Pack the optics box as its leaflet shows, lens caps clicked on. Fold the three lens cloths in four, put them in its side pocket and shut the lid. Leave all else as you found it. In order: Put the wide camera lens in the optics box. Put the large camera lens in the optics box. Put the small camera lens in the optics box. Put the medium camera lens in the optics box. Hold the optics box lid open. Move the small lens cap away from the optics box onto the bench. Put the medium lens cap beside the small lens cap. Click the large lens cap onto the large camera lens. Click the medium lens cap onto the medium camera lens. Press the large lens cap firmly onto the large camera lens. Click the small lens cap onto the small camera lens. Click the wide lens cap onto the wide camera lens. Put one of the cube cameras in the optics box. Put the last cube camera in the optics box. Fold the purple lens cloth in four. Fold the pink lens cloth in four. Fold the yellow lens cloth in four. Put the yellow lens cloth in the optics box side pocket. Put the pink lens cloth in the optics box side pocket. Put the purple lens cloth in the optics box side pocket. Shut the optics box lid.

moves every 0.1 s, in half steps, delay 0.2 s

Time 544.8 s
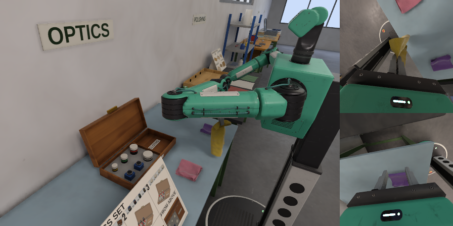C528 R607670606494599488589500454049e690570627 L580639489525596485467523591002e511580423

L533508485489468497500
L536508483486470496500
L540508481485470497500
L544510481483470498500
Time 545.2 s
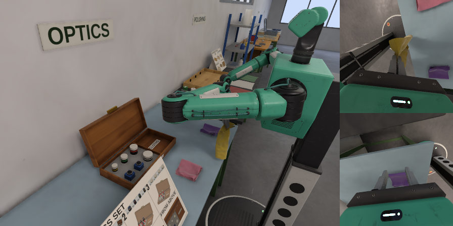C528 R607670606494599488589500454049e690570627 L587641486531594483446532578002e511583424

L548510479482470496500
L545512478482470496500
L540514481484472495500
L533520485485474497500
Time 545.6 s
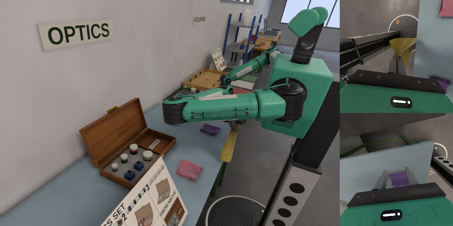C528 R607670606494599488589500454049e690570627 L597643482538590479431543559002e512587427

L524528485487478498500
L519548488494486501500e506524499
L513570491500494504500e510532502
L507578496504500507500
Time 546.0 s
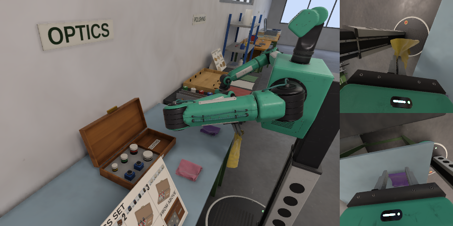C528 R607670606494599488589500454049e690570627 L603649480544587477423550541002e513593427

L501580497505500509500
L497578499507500510500
L496570500507500510500
L497540499
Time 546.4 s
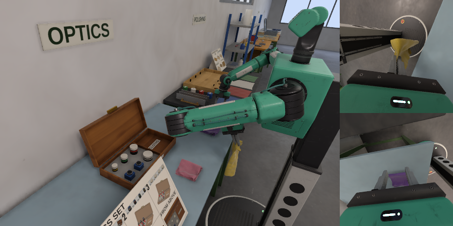C528 R607670606494599488589500454049e690570627 L604667479539590479420545541002e516601428

L499512498
hold
L501498497
hold
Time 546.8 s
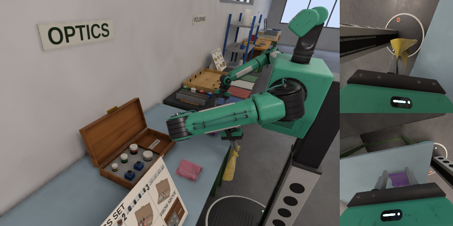C528 R607670606494599488589500454049e690570627 L604674479536591481419541542002e518606427

hold
L483516507503500505500
L465534516505500509500
L457536518506500511500
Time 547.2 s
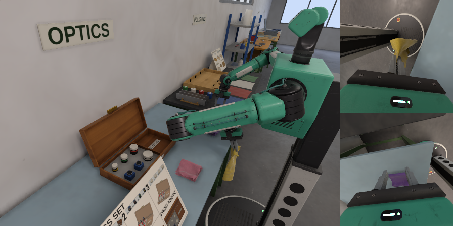C528 R607670606494599488589500454049e690570627 L603675480536592482419540542002e518606427

L456528519507500512500
L452524521507500512500
L450520522507500512500e494486501
L449514523506500511500e494484501
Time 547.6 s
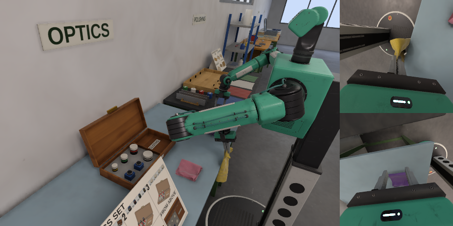C528 R607670606494599488589500454049e690570627 L594682484528595485416532544002e518606426

L449510523505498509500e495486498
L449510523505500509500e495486498
L447508524505500509500e495486498
L446504522505500509500e495486498
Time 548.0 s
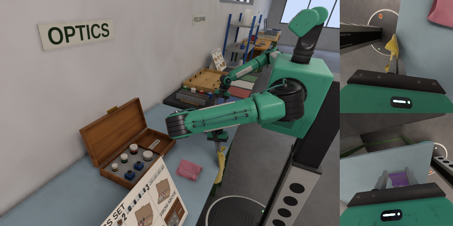C528 R607670606494599488589500454049e690570627 L582686489521597489414524544002e516603426

L446502522506500508500e495486498
L446502522506500506500
L446502522504500507500
L448502521504500507500
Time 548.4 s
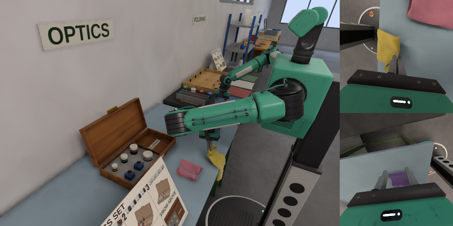C528 R607670606494599488589500454049e690570627 L570687495515599492413517546002e515600426

L448502521503500505500
L446500522503500505500
L446498522503500505500
L446498522503500505500
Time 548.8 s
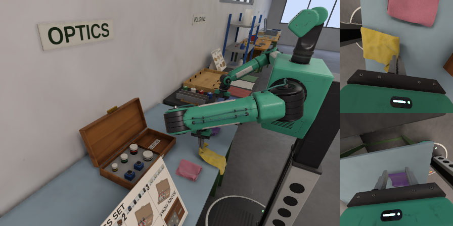C528 R607670606494599488589500454049e690570627 L558688500511599494412513546002e515598426

L448498521
L446498522502500504500
L446498522502500504500e498490510
L446498522504500503500e499492512
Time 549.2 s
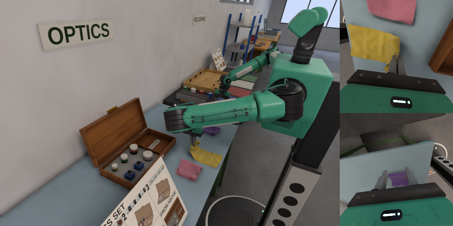C528 R607670606494599488589500454049e690570627 L545688505508600495412510546002e514596426

L451498519504500503500e499494512
L472498510
L490498503
hold
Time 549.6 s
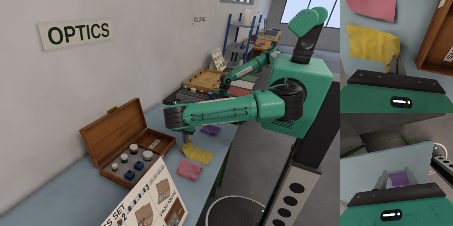C528 R607671606494599488589500454049e690570627 L534688510506600497412507546002e514594428

hold
hold
hold
Re488492502 L513498491498500496500
L526496484496500493500
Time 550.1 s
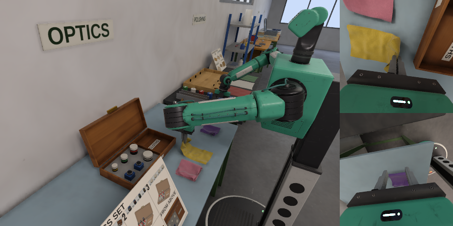C528 R607670606494599488589500454049e690570627 L534688510506600497412507546002e514594429

L534496480495500491500
L542496476494500489500
L547496473493500488500
L549498472493500488500
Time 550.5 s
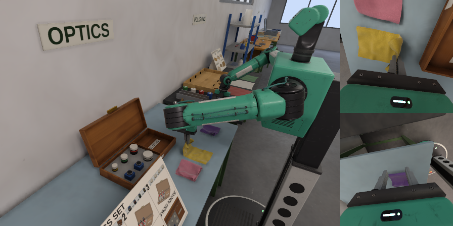C528 R607670606494599488589500454049e690569627 L539687507512599494412513546002e514594428

L549502472493500488500
L547506473493500488500
L543510475493500488500
L540514477493500488500
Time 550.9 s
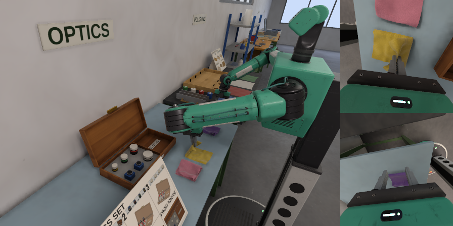C528 R607670606494599488589500454049e690569627 L550688502521597489414524545002e514596426

L534518480493500488500
L529520482493500488500
L524522485495500491500
L520522487
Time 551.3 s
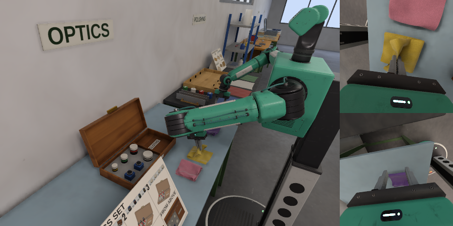C528 R607670606494599488589500454049e690569627 L558691497530594484417534543002e516600425

L515524490499500498500
L510520493
L504512495
hold
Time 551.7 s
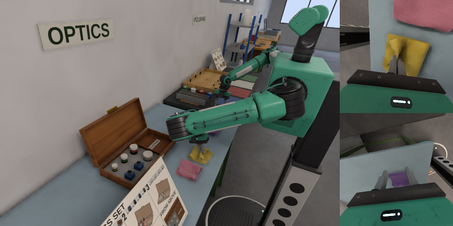C528 R607670606494599488589500454049e690569627 L562697495533593482418538543002e517604425

L501498497
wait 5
L500498500
hold
hold
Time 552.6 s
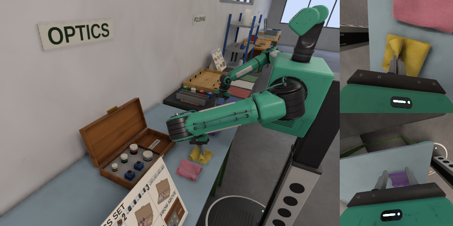C528 R607670606494599488589500454049e690569627 L562698495533593482418537543002e518605425

hold
L503502496506500511500
L504506495510500519517
L506504494510500519500e496488500
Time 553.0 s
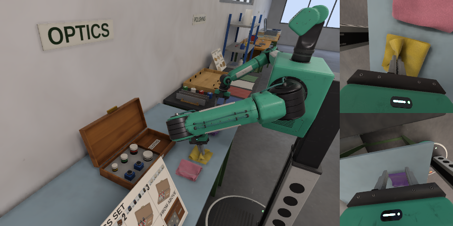C528 R607670606494599488589500454049e690569627 L562698495532593483417536543002e518605426

L505500493507500514530
L504498495507500512500
L504496495507498512500
L504480495506500511500
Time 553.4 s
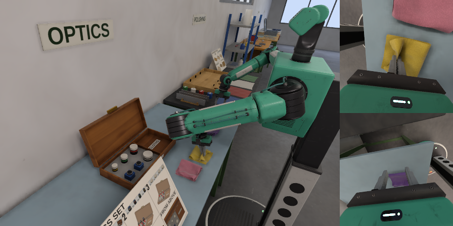C528 R607670606494599488589500454049e690569627 L563698495520598489414522545010e517603425

L501466497505500509500
L494462501505500509500
L485466506504500507489
L478478509
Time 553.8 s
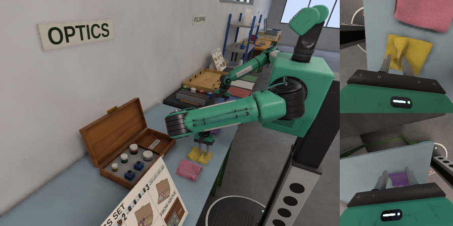C528 R607670606494599488589500454049e690569627 L564694494512599494412513545032e516601424

L475492509
L482498505
hold
hold
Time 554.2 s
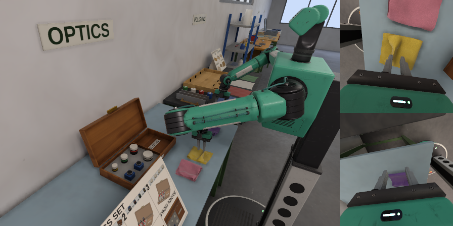C528 R607670606494599488589500454049e690569627 L559690497509599495412511546021e515598424

hold
hold
L488508504501500502489
L480520509501500502487
L482530505
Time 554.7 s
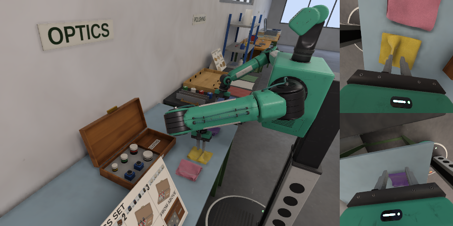C528 R607670606494599488589500454049e690569627 L558690497509599495412511546018e515598424

L489534501
L496532497
L503526496
L503518496
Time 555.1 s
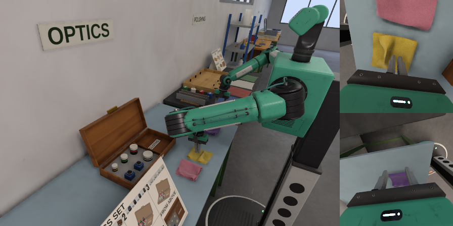C528 R607670606494599488589500454049e690569627 L554697498509599495412510546007e516600425

L503512496
L501506497
L501500497500500500508
L504500495
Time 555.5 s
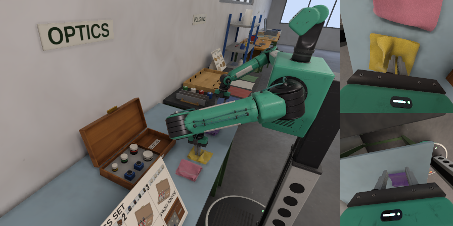C528 R607670606494599488589500454049e690569627 L555701498509599495412510546007e517603425

L508500494500500500509
L510500493503500501500
L510500493504500503509
L510500493502500504500e500498504
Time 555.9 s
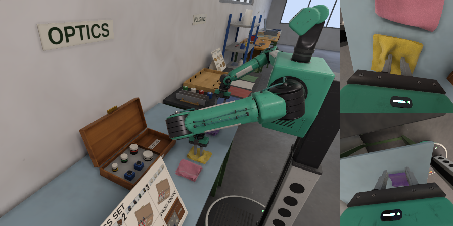C528 R607670606494599488589500454049e690569627 L556701498508600495412510546024e517603425

L510500493502500504508
L510500493502500504500
L510500493502500504509
L510500493
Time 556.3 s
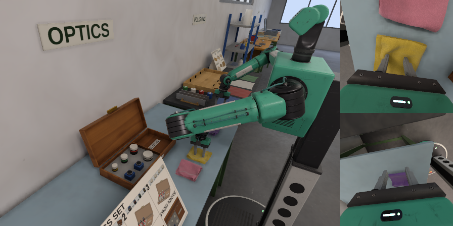C528 R607670606494599488589500454049e690569627 L558701497506600497412506546041e517603425

L510500493501500502509
L510500493
L508500494501500502508
L510500493
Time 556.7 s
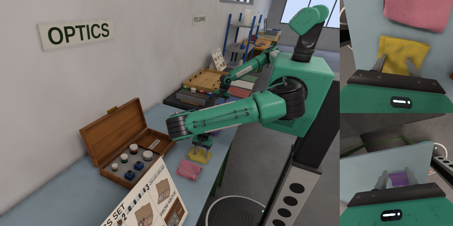C528 R607670606494599488589500454049e690569627 L560701496504600498411504546059e517604424

L510500493500500500509
L510500493500500500500
L508500494
L506500494
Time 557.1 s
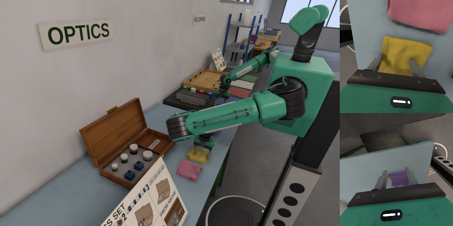C528 R607670606494599488589500454049e690569627 L562701495503600498411503546076e517604424

L505498497
L504488498
L501474497
L499452498
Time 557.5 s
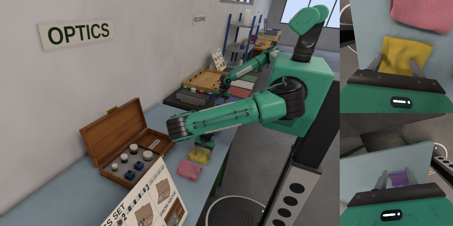C528 R607670606494599488589500454049e690569627 L563701494503600498411503546076e517605424

L501438497
L501456497
hold
hold
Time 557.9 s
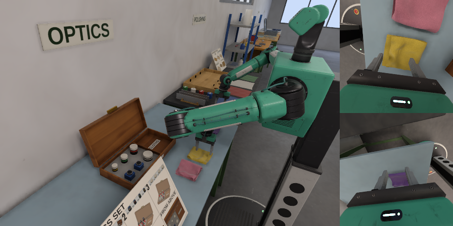C528 R607670606494599488589500454049e690569627 L563690494503600499411503546076e516600423

hold
hold
L488498507501500502492
L472498515501500502484e496488509
L457502521e496486509
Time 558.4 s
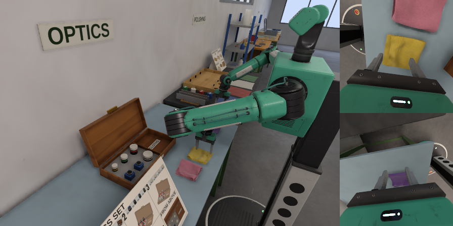C528 R607670606494599488589500454049e690569627 L562690494503600498411503546076e515599422

L450510524500500500495e497492508
L455520522
L464528517
L478536509
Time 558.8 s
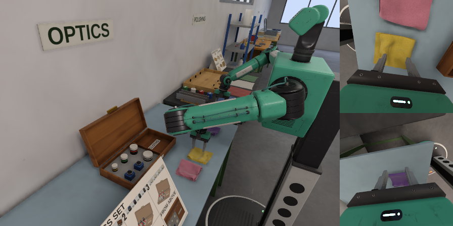C528 R607670606494599488589500454049e690569627 L554691499502600498411503546055e515597424

L488538504
L496530500
L499522498
hold
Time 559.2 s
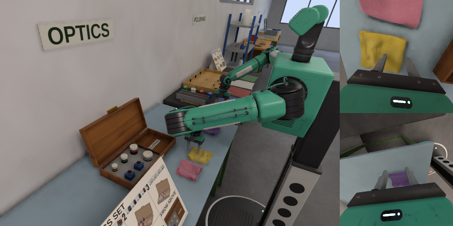C528 R607670606494599488589500454049e690569627 L548699502502600498411503546055e516600426

L502502499501500502494
L503500496
L504500495500500500493
L506500494
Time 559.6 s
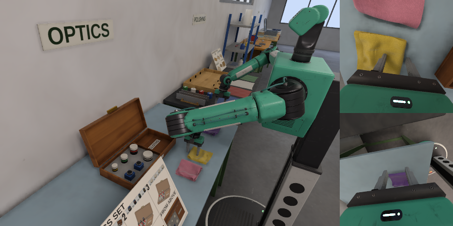C528 R607670606494599488589500454049e690569627 L548702502502600498411503546049e517602427

L508500494502500499492
L508500494
L506500494500500500495
L508500494
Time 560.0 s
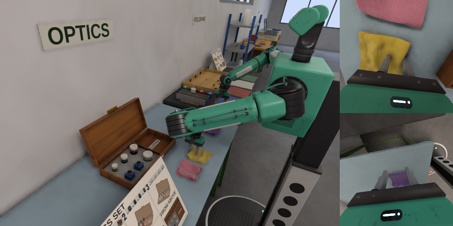C528 R607670606494599488589500454049e690569627 L549701501502600499411503546034e517602426

L509500495499500498493
L508500494
L506500494500500500494
L506500494
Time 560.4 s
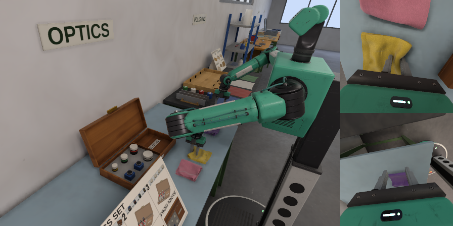C528 R607670606494599488589500454049e690569627 L550701501503600498411504546022e517603426

L506500494500500500494
L508500494
L508500494500500500496
L508500494
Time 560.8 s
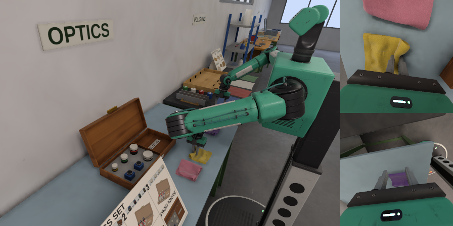C528 R607670606494599488589500454049e690569627 L552701500503600498411504546011e517603426

L506500494499500498495
L506500494499500498495
L504500495500500500495
hold
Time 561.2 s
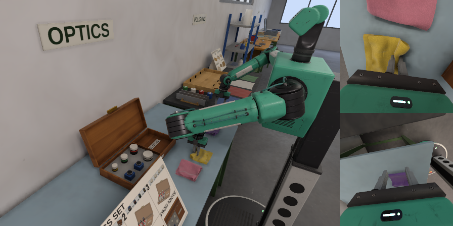C528 R607670606494599488589500454049e690569627 L553701499504600498411504546009e517603425

hold
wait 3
L501498497
L501494497
L500488500
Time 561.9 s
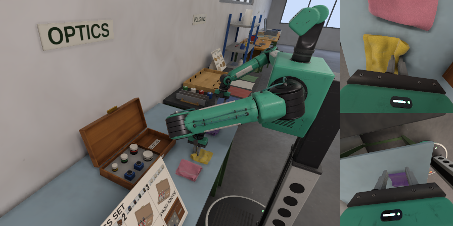C528 R607670606494599488589500454049e690569627 L553701499504600497411505546009e517603425

L498484501501498502500
L496482500502498504500
L491480500503496505500
L483478502503492505500
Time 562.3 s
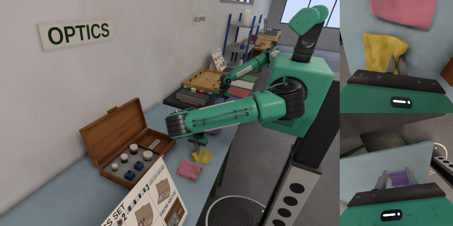C528 R607670606494599488589500454049e690569627 L553699499503600498411504546009e516602425

L476478506502488504500e494482497
L466480509501484502500e494482497
L462484509501484502500e495488496
L475490504500490500500
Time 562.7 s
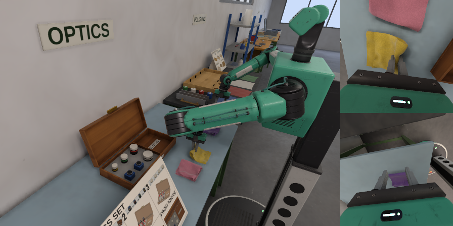C528 R607670606494599488589500454049e690569627 L549694500500600499408500539009e515599424

hold
hold
hold
hold
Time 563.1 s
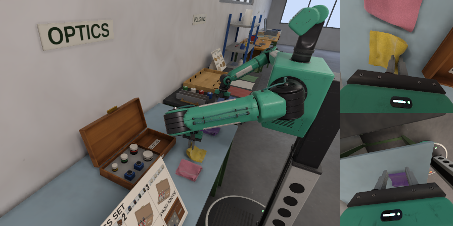C528 R607670606494599488589500454049e690569627 L544693502500600499406500533009e515598423

L485492501503492501500
L466484504503484501500
L457478505500482500500
L455476505500484500500
L454474504500486500500
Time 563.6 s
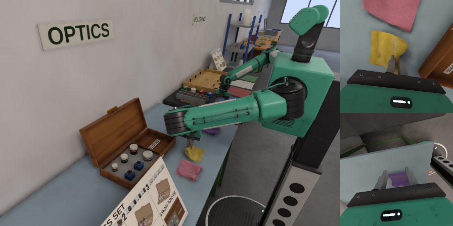C528 R607670606494599488589500454049e690569627 L540691502500600500404500527009e514597422

L453476500500490500500
L448478500
L448482500500502500500
L449486502500510500500
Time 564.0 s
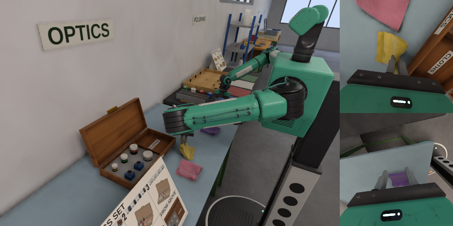C528 R607670606494599488589500454049e690569627 L530686503500600500401500517009e513593420

L450488504501516502500
L449492506501520502500e497486511
L448498509500522500500
L452502512500522500500
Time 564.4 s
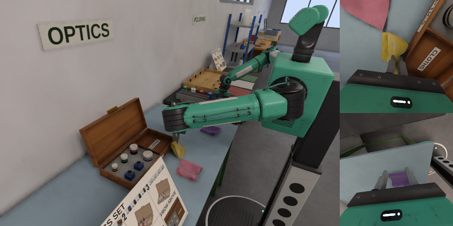C528 R607670606494599488589500454049e690569627 L518683504500600500403500523009e513591419

L453504514501518502500
L457506516501516502500
L463508515502514499500
L479506507
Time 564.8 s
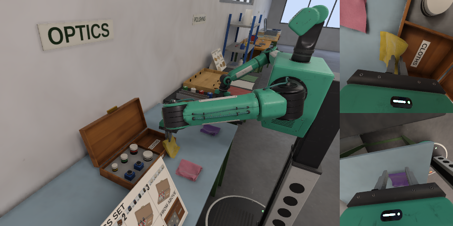C528 R607670606494599488589500454049e690569627 L507684507500600500408500538009e513590423

L494502501501502502500
hold
hold
hold
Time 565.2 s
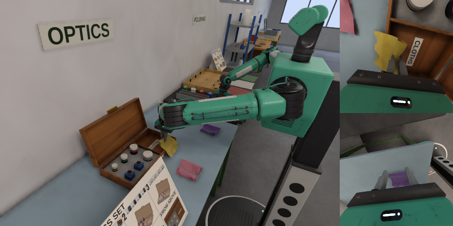C528 R607670606494599488589500454049e690569627 L501685509500600500410500544009e513591425

hold
L488510504500502500500
L474520511500504500500
L467528515
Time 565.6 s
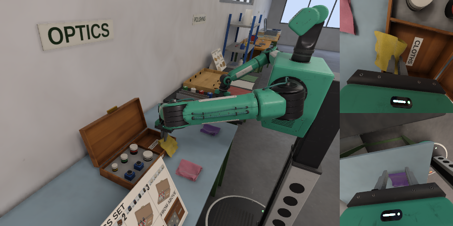C528 R607670606494599488589500454049e690569627 L501686510500600500411500545009e513591426

L467532515
L467532515501500502500
L467528515502500504500
L467520515503500505500
